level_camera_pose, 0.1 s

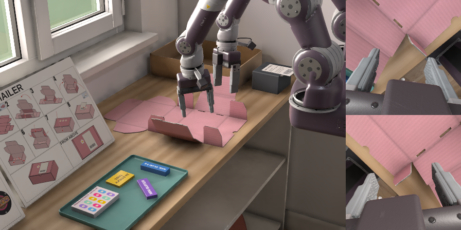R 160 752 1773, -3 99 -12, -49 9 87, 87. L 59 749 1583, 10 99 8, 99 -11 9, 74. Base. Camera 877, -1 44 90, 100 2 0
R540688693497599488451509587087 L515687646510599508599489509074 B500500500

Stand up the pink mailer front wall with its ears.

R540695681502600492427507568094 L521693646511599501597489479080
